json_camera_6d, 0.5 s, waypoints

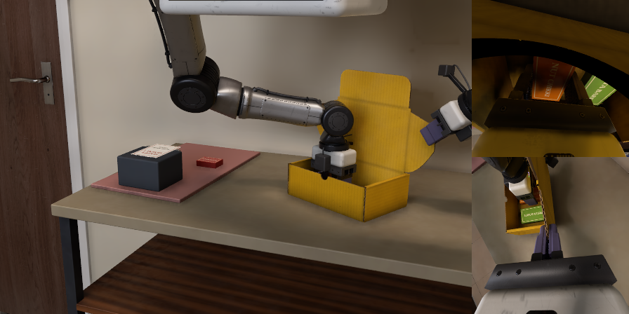R 411 -47 1173, -50 46 74, 77 -16 62, 2. L 227 78 1313, 0 96 27, 63 21 -75, 54. Base. Camera 451, 0 -96 -27
{"right": {"position": [0.411, -0.047, 1.173], "rotation": [-0.400, -0.873, 0.279, 0.771, -0.156, 0.618], "gripper": 0.002}, "left": {"position": [0.227, 0.078, 1.313], "rotation": [0.779, -0.173, 0.602, 0.627, 0.213, -0.750], "gripper": 0.054}, "base": [0.000, 0.000, 0.000]}

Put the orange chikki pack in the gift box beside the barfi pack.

{"right": {"position": [0.411, -0.047, 1.173], "rotation": [-0.400, -0.873, 0.278, 0.770, -0.156, 0.618], "gripper": 0.000}, "left": {"position": [0.227, 0.079, 1.313], "rotation": [0.777, -0.173, 0.605, 0.629, 0.213, -0.747], "gripper": 0.069}, "base": [0.000, 0.000, 0.000]}
